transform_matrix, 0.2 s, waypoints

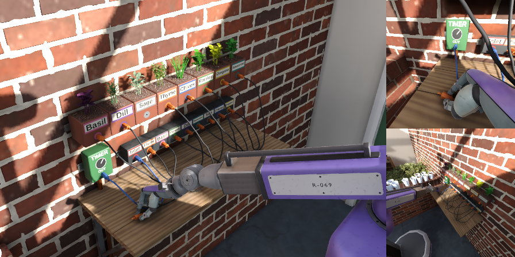R 687 289 14, 6 58 -81, 99 -15 -3, 0, tips 16 39 121, 16 63 122, 7 32 70, -8 28 65, -17 31 57. Base. Camera -27 817 878, 58 -62 -53, -73 -68 0
matrix: 0.140 0.988 0.059 0.687 0.802 -0.148 0.578 0.289 0.580 -0.034 -0.814 0.014; gripper: 0.000; thumb: 0.016 0.039 0.121; index: 0.016 0.063 0.122; middle: 0.007 0.032 0.070; ring: -0.008 0.028 0.065; little: -0.017 0.031 0.057
base: 0.000 0.000 0.000

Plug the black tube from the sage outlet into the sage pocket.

matrix: 0.129 0.989 0.073 0.687 0.725 -0.144 0.674 0.289 0.677 -0.034 -0.735 0.012; thumb: 0.017 0.050 0.117; index: 0.017 0.052 0.119; middle: 0.007 0.032 0.071; ring: -0.008 0.028 0.063; little: -0.016 0.031 0.058
base: 0.001 0.000 0.001
